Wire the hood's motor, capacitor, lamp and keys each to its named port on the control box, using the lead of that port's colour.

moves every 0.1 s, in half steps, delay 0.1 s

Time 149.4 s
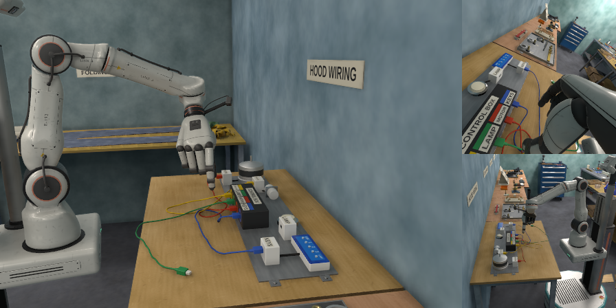C514 R483586526517599501498501400050t522517677i522614678m508562605r486557594l469555584e376495520

R478500393498516498500t500509500i500488500
R479498395498516498500t500510500i500494500
R479498395498518498500t499510500i499494500
R479500397498520500500t500504499i500492499m500500499r500500499
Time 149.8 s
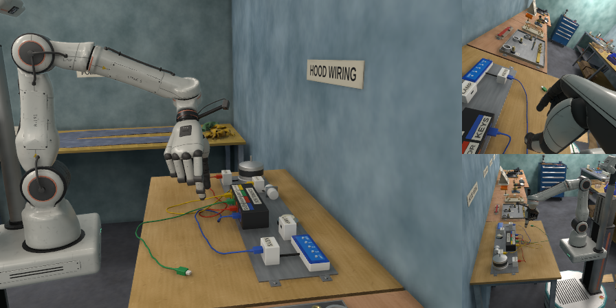C514 R479586503519598500486503401032t522529677i522603678m508561605r486557594l469555584e370494517

R479504395498520500500t500500499i500498500m500501500r499500500
R479510397496520499500t500502499i500497499r499500500
R481520397495520503500t501511499i501490498m500500498r500501497l501501498
R482530402497518506500t500502501i499500500m500500501r501500500l501500500
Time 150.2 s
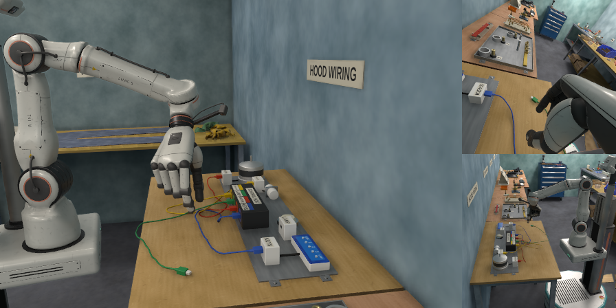C514 R474588480519598498472503404026t521533676i522598678m508562605r485557593l469555584e370494516

R485542408499516508500t500501500i500499500m500500501
R486554413500516512500t499496501i499506501r500500502
R488560425500514512500
R491558444499510508500
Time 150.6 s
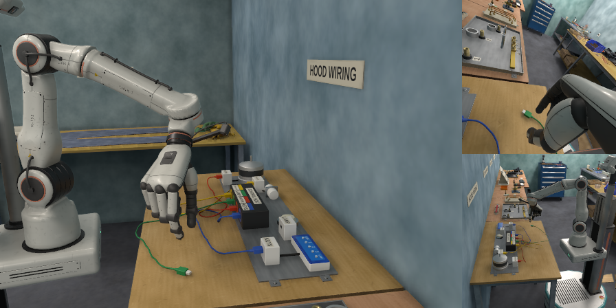C514 R471598460511599497461502408023t522535676i522598678m509562605r486557594l470555584e381495513

R493548466497506504500
R496538485
R499522496
hold
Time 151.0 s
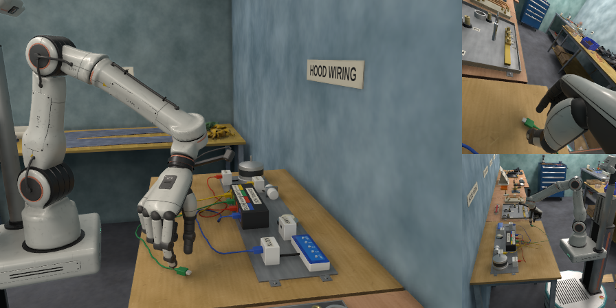C514 R469608454508600497458501409025t521534677i522599678m509562605r486557594l470555584e386496511

hold
hold
R500500500
hold
R500500502
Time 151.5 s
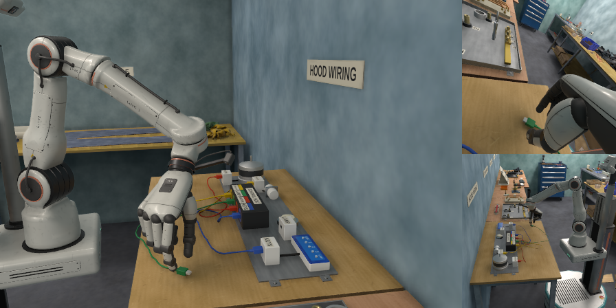C514 R470608454508600496457500409025t521534677i522599678m509562605r486557594l470555584e386496511

R500500502
hold
hold
R498506500t500504500i499498500
R498512500t500507500i499495500
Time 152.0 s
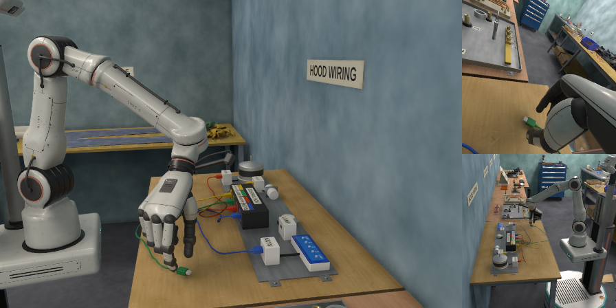C514 R470609454508600496458500409025t521534677i522599678m509562605r486557594l470555584e387496511

R498514500
R498512500t500505500i500494500
R498510500t500503500i500494500
R500508500t500506498i501493498m500500499r500500499l500500499
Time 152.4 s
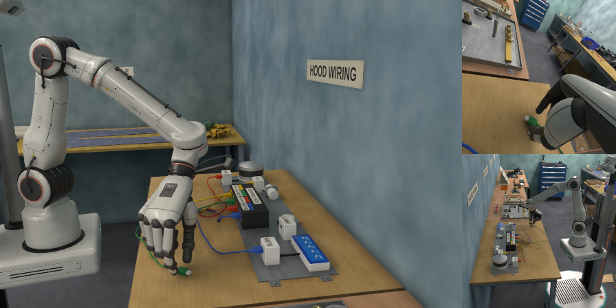C514 R469612454508600496457500409015t521542677i521593678m509562605r486557594l470555584e388497511

R500508500t500501500i500497500m500500501r499500500l500500501
R498508500r499500500
R498506502i500501501m499500501r500500501
hold
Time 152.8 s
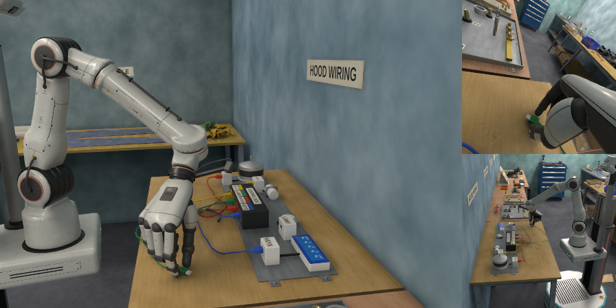C514 R469614454508600496457500410011t521543677i522590678m509561606r485557594l470555585e389497511

hold
Rl500500499
Rt500504500i501496500
Rt500506500i501494500
Rt500506500i501493500
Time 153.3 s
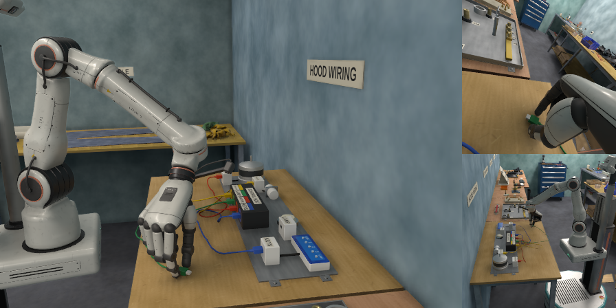C514 R469614454508600496457500410007t521546677i523587679m508561606r486557594l469555584e389497511

Rt500505500i501493500
Rt500502500i501493500
Rt501506498i501492497m500500499r500500498
R500502500t501513496i501486495m500500496r500500496l501501497
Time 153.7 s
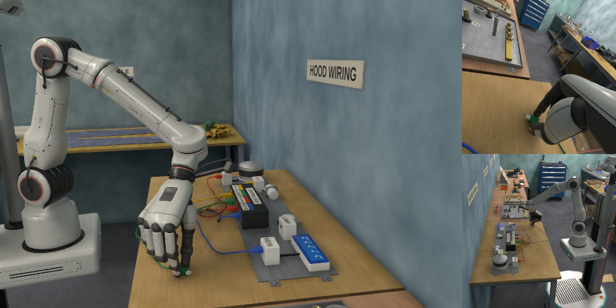C514 R469614454508600496457500410003t521548677i524583679m508562605r486557594l469555584e389497511

Rt502519494i502483493m501500495r500500496l501501496
Ri502483494m501500495r500500496l501501496
Rt502520494i502482494m501500495r500500496l501501496
Rm500500496r500500496
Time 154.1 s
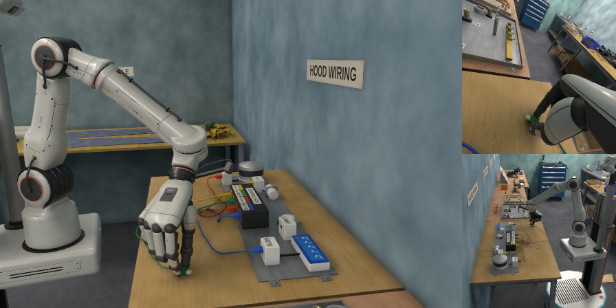C514 R470614454508600496457500409001t521549677i523582678m509562599r486557588l470557579e389497511

Rt502519494m500500496r500501496l500501497
Rm500500496r500501496l500501497
R498498502
R500488502m500500496r500501496l500501497
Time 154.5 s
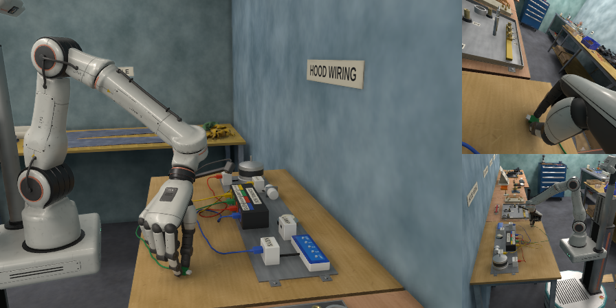C514 R469614454508600496457500409001t521550677i523582679m509562594r486558584l470558575e389497511

R503472505500498500500
R515456519500490498500m500501496r499501497l500501498
R529446535499484494500
R540442549499478492500t503519494m500501498r499502499
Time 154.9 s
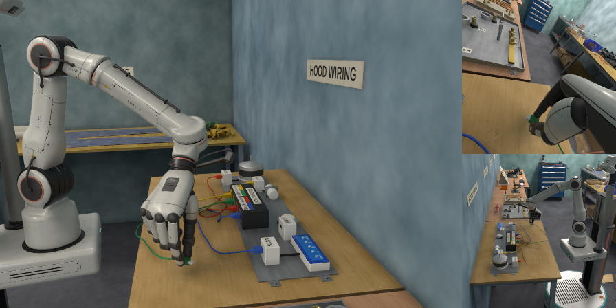C514 R473605458511599496464501407002t521550677i523582679m509563590r486559580l469559573e384496513

R551442559500472490500
R557454568501470492500
R563468573501470496500
R568484576500468500500
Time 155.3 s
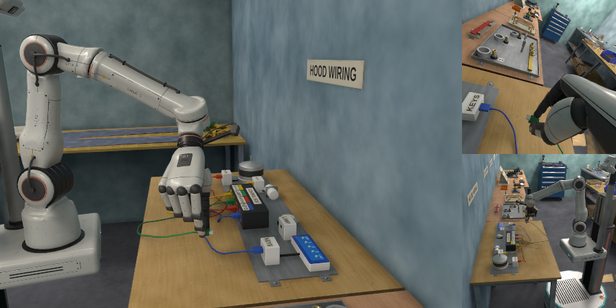C514 R486595473516599499485501401002t521550677i523582679m509564589r485560580l469559573e380495515

R570502577501470504500
R569520574503472507500
R570532569503474509500
R578538552501480506500
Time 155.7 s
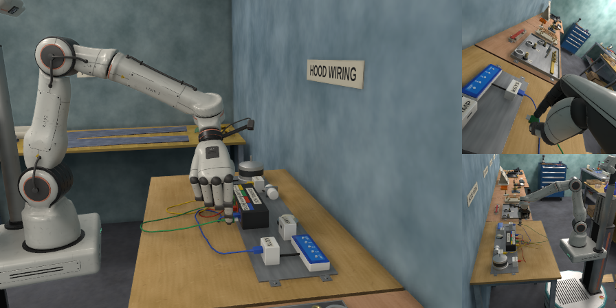C514 R501598489510600501506501400002t521550677i523582679m509564589r485560580l469559573e392498517

R586540533502490502500
R582534518
R573526510502498498500
R556518505
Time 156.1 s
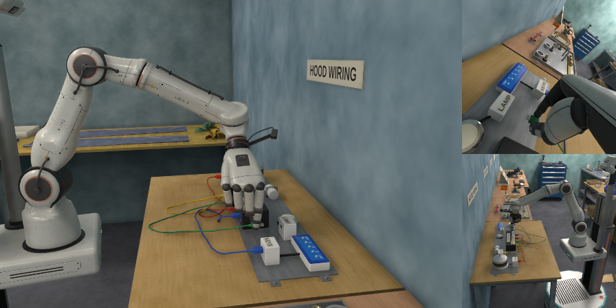C514 R519605495507600502511501401002t521550677i523582679m509564589r485560580l469559573e409505519

R536510502
R516504501
hold
hold
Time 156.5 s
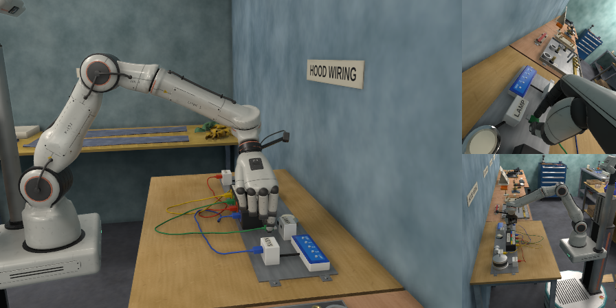C514 R524607496508600503511502401002t521550677i523582679m509564589r485560580l469559573e414507520

hold
R498498498500500498500
R500498498
R504498499502500498500
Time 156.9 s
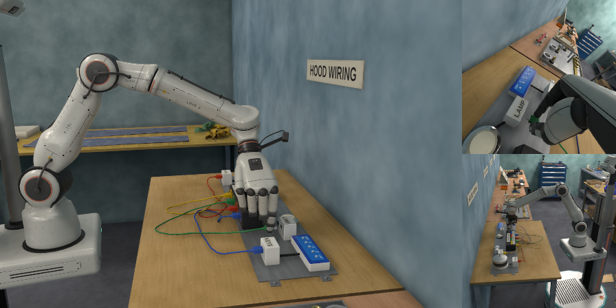C514 R524607495509600503511502401002t521550677i523582679m509564589r485560580l469559573e413507519

R510498500503500496500
R510496500
R506496501
R504498501
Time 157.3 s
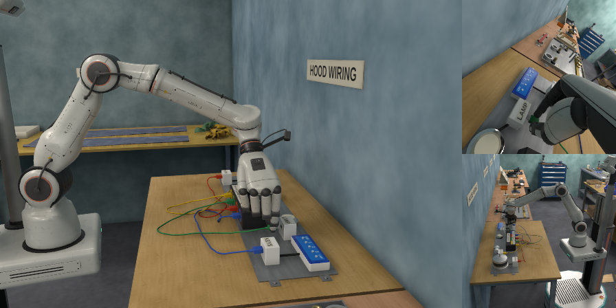C514 R526607495510599504511503401002t521550677i523582679m509564589r485560580l469559573e414508519

R504500501
R506500501
R506498503
R506498503
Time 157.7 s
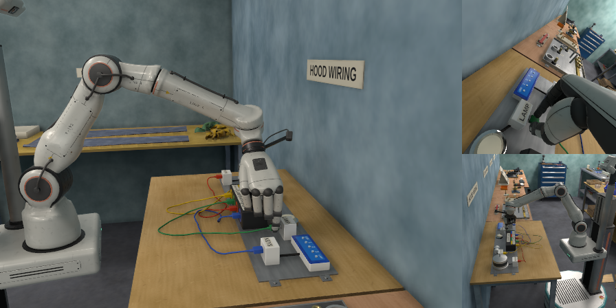C514 R528607496510599504511503401002t520550677i522582679m509564589r485560580l469559573e416509519

R506498501
hold
hold
R502500502
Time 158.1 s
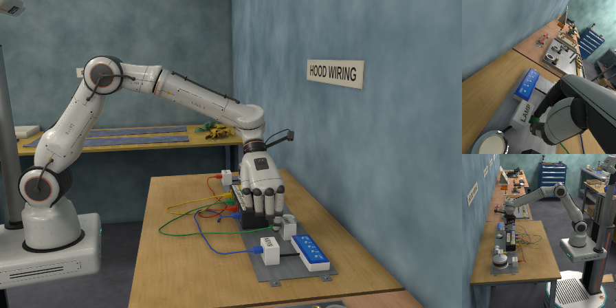C514 R528607496510599504511503401002t519550677i522583679m509564589r485560580l469559573e416509519

hold
hold
R506498503
R509498506
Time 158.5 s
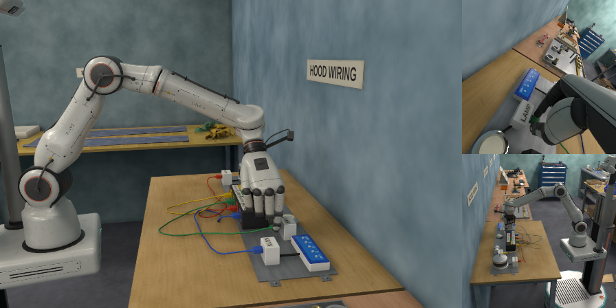C514 R528607496510599504511503401002t519550677i522583679m509564589r485560580l469559573e416509520

R509498506
R511498506
hold
Rt506518494r500501499
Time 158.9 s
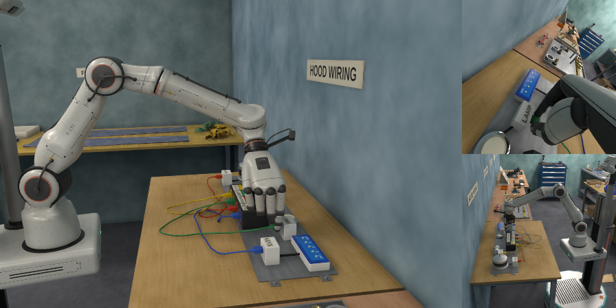C514 R529606496510599504511503401002t518551676i522583679m509564589r485560580l469559573e417510520

hold
hold
R509500506t508525491i505472489
R513500508498500498500t508530489i506468487
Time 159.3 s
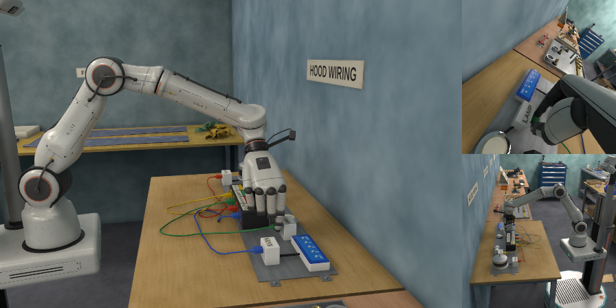C514 R529606496510599504511502401001t519551676i522583679m509564589r486561579l469559572e418510520

R515500509i506468486
R515500509
R515500507t506530488i506467486
R515500507500496498500
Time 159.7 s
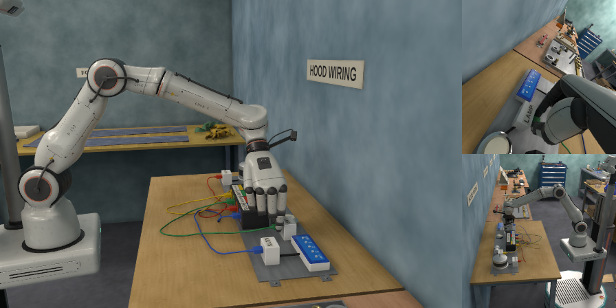C514 R530607497510600503510502400000t518552676i523584679m509564589r486561579l469559572e419511520

hold
hold
R506498503
R500498500
R498500500
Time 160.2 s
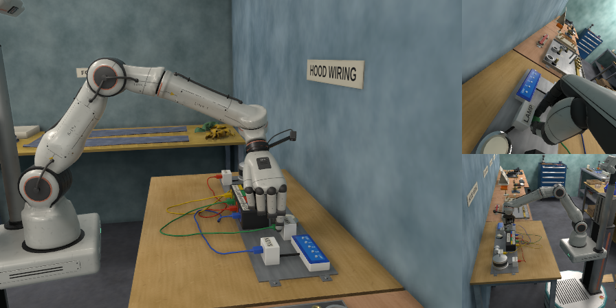C514 R529607496510599503510502401000t520552676i524584679m509564589r486561579l469559572e418510520

R496500499
hold
hold
Rt502523492i502475490
Rt501508498i501491498
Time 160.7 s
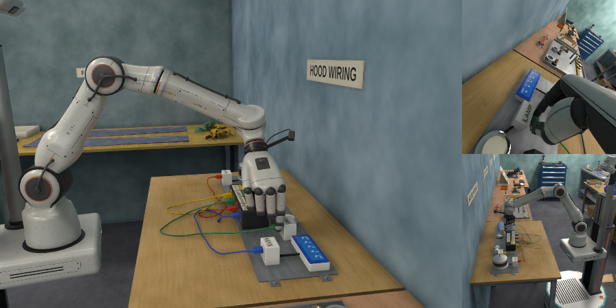C514 R529607496510599503511502401001t521552676i523583679m509564589r486561579l469559572e417509520

Rt500499500i501500500
R498498500500500500500t501499500i502501500
Rt500499500i500502500
Rt500499500i500502500
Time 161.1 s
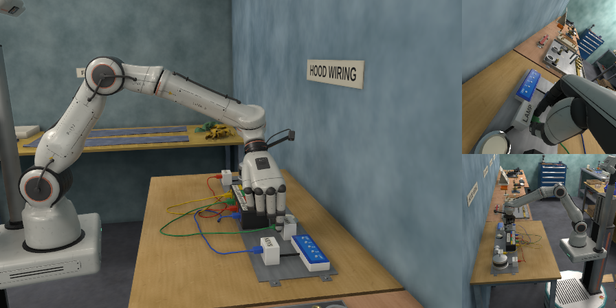C514 R529607496510599503511502401005t521549677i524586679m509564589r486561579l469559572e417509520

Rt500495499i499505499m500499503r500499502l500499502
Rt501492500i498505499m500500503r500496505l500500504
Rt501494500m500499509r500497509l500499505
Ri498501500m500499506r500499506l502497507
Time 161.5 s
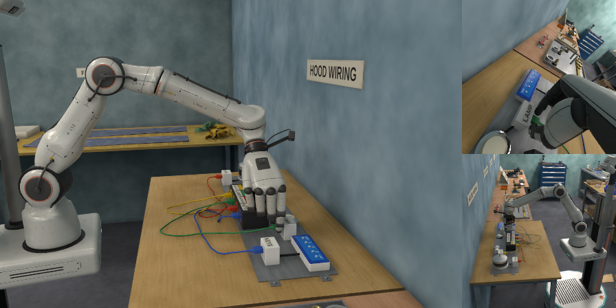C514 R529607496510599503511502401014t521542676i523591678m509563594r486557585l468559576e417509520

Rr500500504l501497506
Rm500498506r500500503l501498504
Rr500500503l500500503
Rr500500503
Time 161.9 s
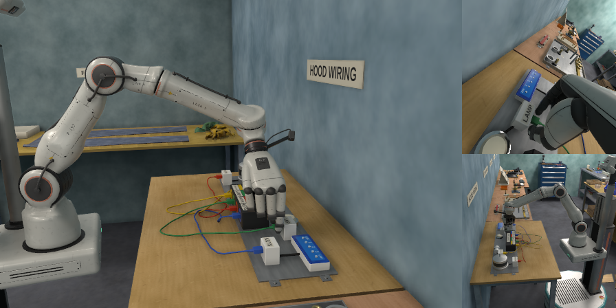C514 R529607496510599503511502401013t521542676i522592679m509560602r486557591l469555583e417509520

Rt500501500m499501503r500500503l501500502
hold
hold
Rm500501501
Rm500501501
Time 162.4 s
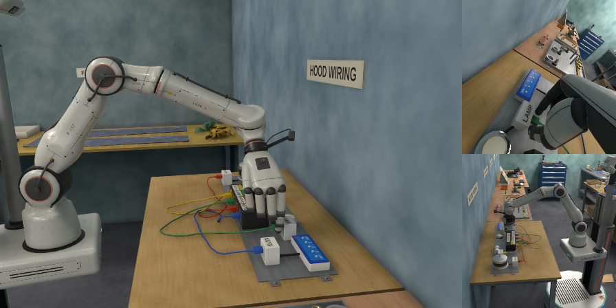C514 R529607496510599503511502401013t521543676i522591679m509561605r486557593l470555585e417509520

R496498499
hold
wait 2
R494488499t500494500i500505499m499500500
R490478498t500491500i501508499
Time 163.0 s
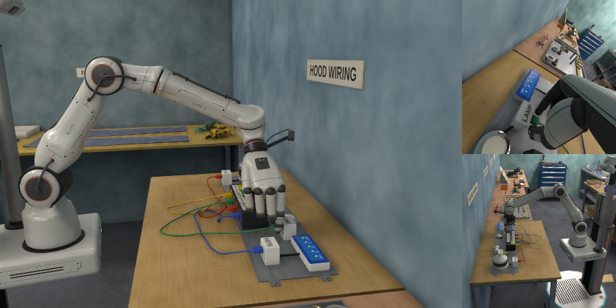C514 R529607496510599503511502401013t521542676i522591678m509561605r486557593l470555585e416509520

R488468498
R484466497
R468462495500500502500
R451454492
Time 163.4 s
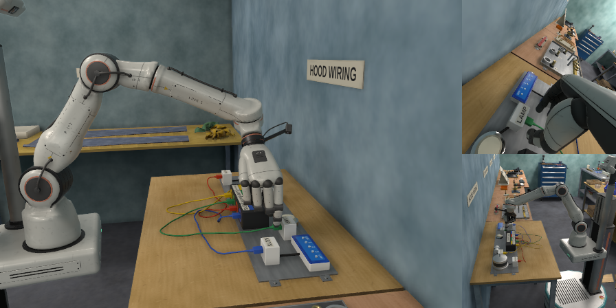C514 R526600496510599503511502401025t521534676i523599678m508562605r486557593l470555585e411506519

R433446491500500502500i499500500
R421444489499500504500
R415442488m501500500
R413444487i499500500
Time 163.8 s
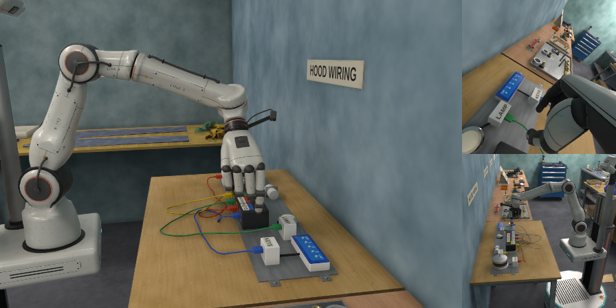C514 R511589494509600502511501401025t521534676i522599678m508561605r486557593l470555585e394498518

R411444487
R413444487
R423452489
R433460489502500500500
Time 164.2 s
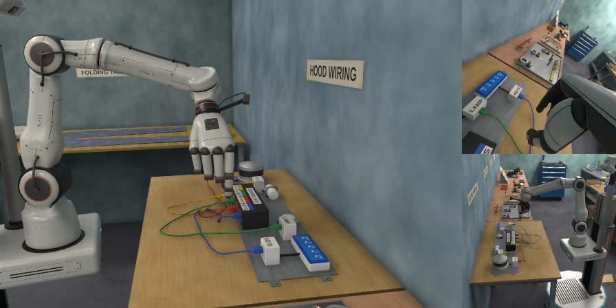C514 R492577491510600502511501401026t521534676i522599678m509561605r486557593l470555585e374494517

R451470492
R466478494500502500500
R484490497
hold
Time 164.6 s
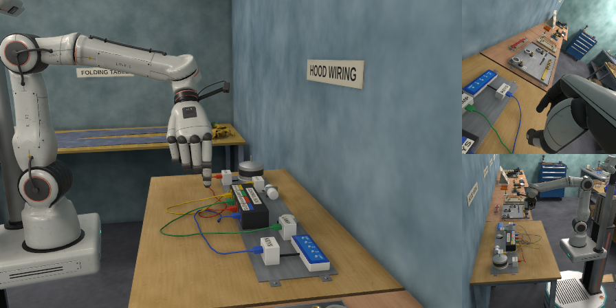C514 R482571489511599503511502401026t521534676i522599678m509561605r486557593l470555585e364494516

hold
hold
hold
R500500500
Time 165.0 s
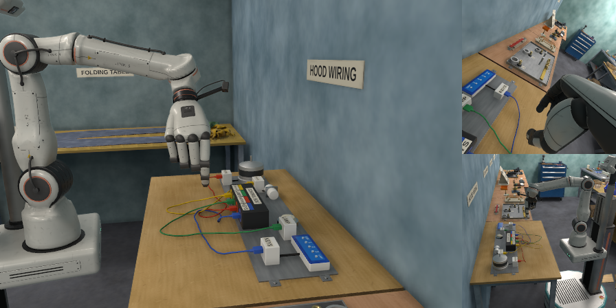C514 R482571489510599503511502401026t521534676i522599678m509561605r486557593l470555585e365494516

hold
hold
hold
hold
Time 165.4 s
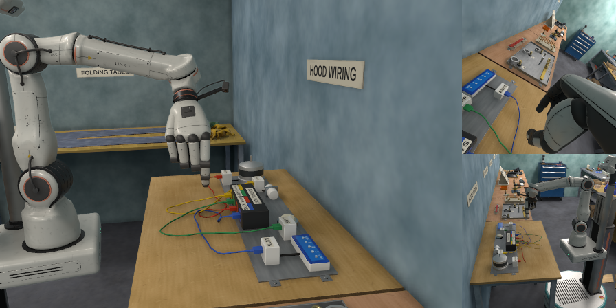C514 R482571490510599503511502401026t521534676i522599678m509561605r486557593l470555585e365494516

hold
hold
hold
hold
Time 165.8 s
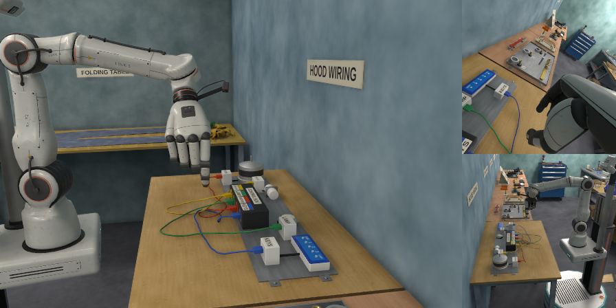C514 R482571490510599503511502401026t521534676i522599678m509561605r486557593l470555585e365494516

done
